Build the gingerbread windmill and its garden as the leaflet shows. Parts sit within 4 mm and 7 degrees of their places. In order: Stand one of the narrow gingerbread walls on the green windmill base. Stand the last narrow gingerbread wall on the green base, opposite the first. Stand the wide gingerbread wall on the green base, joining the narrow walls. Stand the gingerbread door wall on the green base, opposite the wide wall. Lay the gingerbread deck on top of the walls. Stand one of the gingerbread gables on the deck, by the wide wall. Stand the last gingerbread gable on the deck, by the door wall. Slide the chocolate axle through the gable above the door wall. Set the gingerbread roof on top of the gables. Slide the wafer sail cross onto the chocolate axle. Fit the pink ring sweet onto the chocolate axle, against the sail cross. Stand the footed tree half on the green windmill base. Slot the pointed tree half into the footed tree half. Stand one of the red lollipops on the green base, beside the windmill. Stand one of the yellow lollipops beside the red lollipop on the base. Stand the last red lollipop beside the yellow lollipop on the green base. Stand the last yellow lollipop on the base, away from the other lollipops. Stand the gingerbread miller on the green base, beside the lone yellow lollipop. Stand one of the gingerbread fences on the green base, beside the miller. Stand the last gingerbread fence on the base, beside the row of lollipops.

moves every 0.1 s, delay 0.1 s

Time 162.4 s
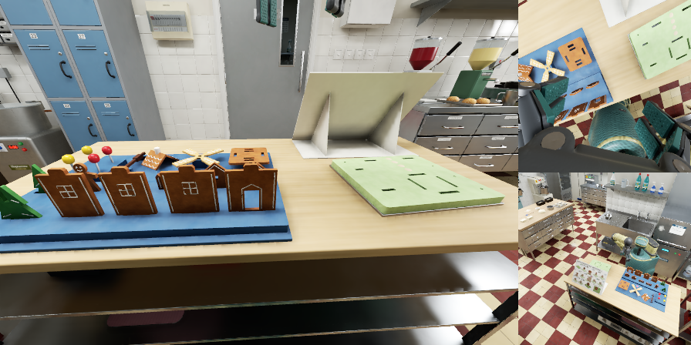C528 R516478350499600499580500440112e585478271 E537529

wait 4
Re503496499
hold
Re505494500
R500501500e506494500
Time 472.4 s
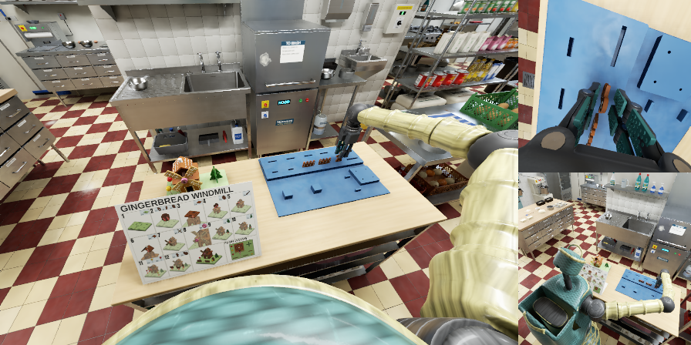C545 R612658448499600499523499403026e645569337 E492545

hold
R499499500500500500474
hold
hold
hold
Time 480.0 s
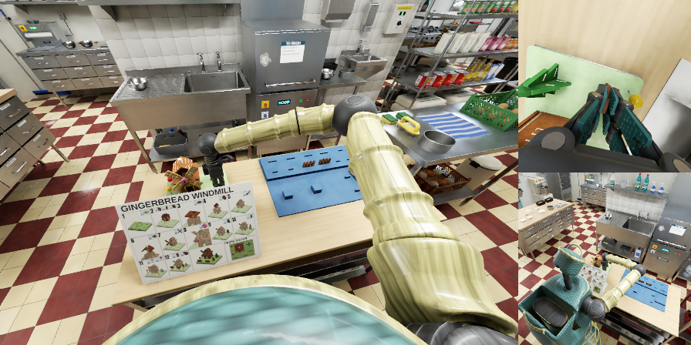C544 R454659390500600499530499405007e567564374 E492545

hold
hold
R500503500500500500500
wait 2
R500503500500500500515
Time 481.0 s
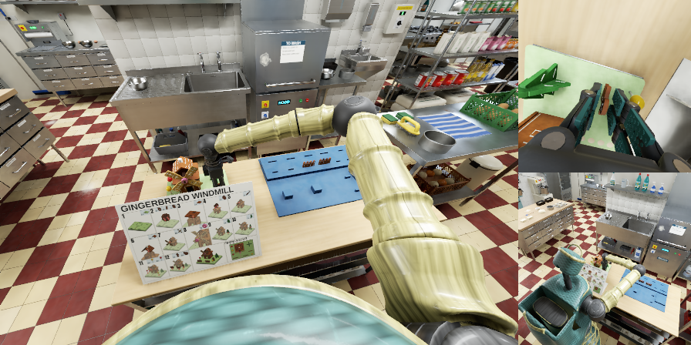C545 R454660390500600500530500405022e567565373 E492545

R500481500
R502475501
R505477501
R515483505500500500504e517494497
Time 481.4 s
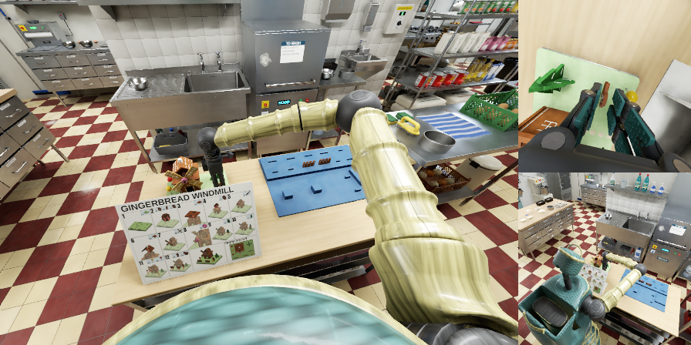C544 R455652390500600500530500405022e568561373 E492545

R530488511
R542492515
R547495516
R548497516
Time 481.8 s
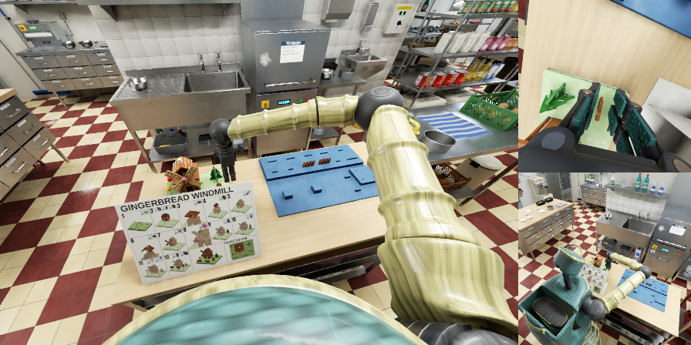C545 R469647395499600500530500405026e580558371 E492545

R548498517e539502489
R548499518e538503488
R548500518e536502487
R548500518500501500500e535503486
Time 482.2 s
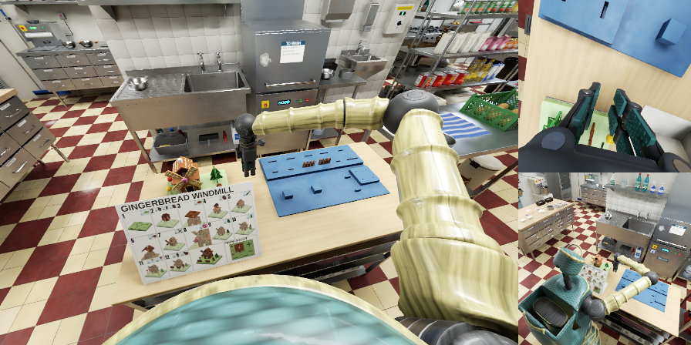C545 R491647403499600500530500405026e598558366 E492545

R547501518500502500500
R547502519500502499500
R548503519
R547503519500501500500
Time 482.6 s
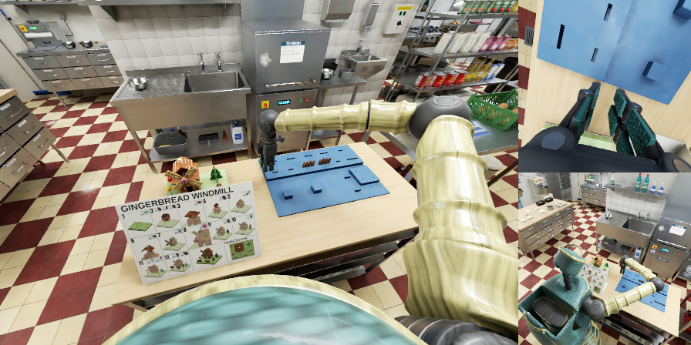C544 R512647411499600500528500404026e613559359 E492545

R547503518500502500500
R547504519e525507485
R547505519500501499500
R547505520500501499500
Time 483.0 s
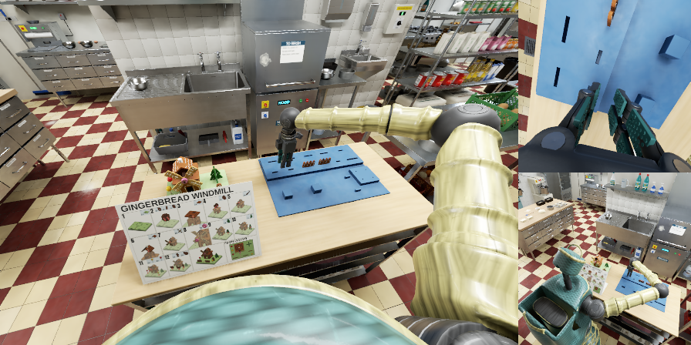C544 R533649420499600499527500404026e625561352 E492545

R546504520500501500500
R546505519500502500500
R546506519
R546507520500501499500e513507490
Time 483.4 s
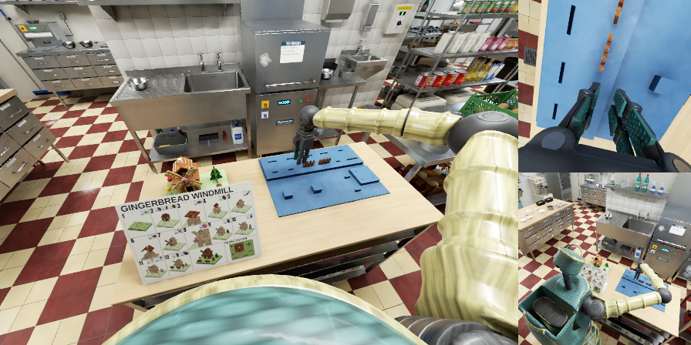C544 R554651429498600499524499403026e634563346 E492545

R546507520500501499500e512510491
R546506519
R546505518
R541504515
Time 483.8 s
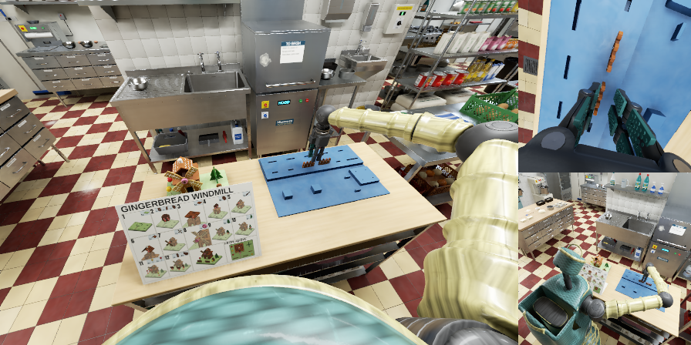C545 R574655437499600498523499403026e639567342 E492545

R534503511
R525501507
R517500504
R509499502
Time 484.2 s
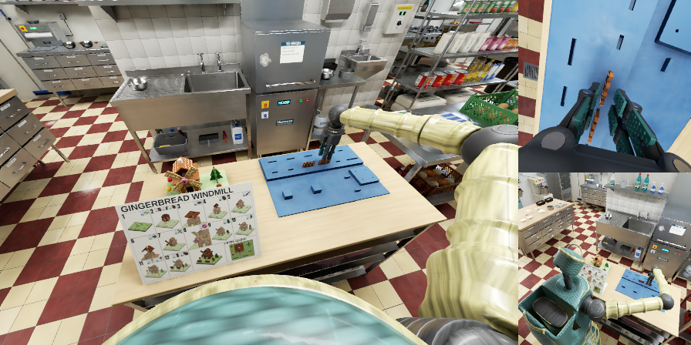C545 R588656442499600499523499403026e642568340 E492545

R503499500
hold
hold
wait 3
R498499499
